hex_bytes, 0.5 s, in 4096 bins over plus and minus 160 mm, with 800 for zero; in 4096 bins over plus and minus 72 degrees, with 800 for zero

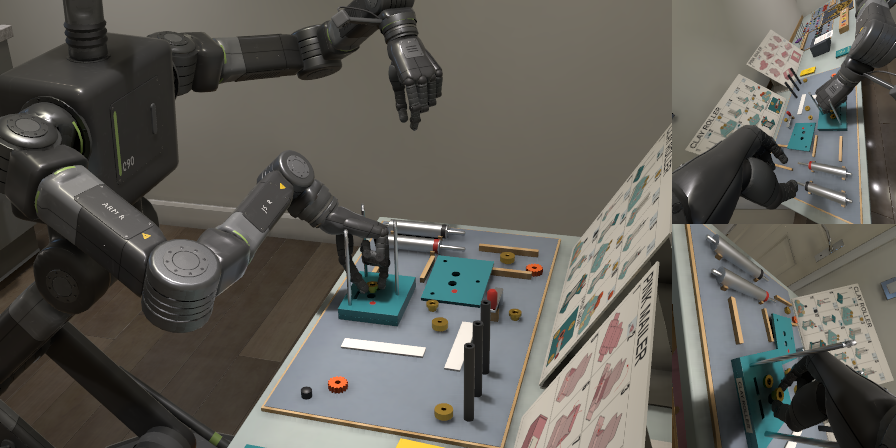R 16 769 1315, 17 91 -37, 95 -5 30, 6, tips 15 31 124, 16 60 126, 7 45 63, -10 42 56, -22 42 51. L 95 579 1550, -1 100 0, -36 0 93, 14, tips 15 -26 125, 15 -68 125, 6 -43 74, -10 -40 66, -21 -39 60. Base. Camera 821, -3 45 89, 100 6 0

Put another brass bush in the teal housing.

7E37D380D7F6815806FFF800800800800800800800800800800800800800800800800800800800800800DA0800800800800800800800800800800800800800800800800800800
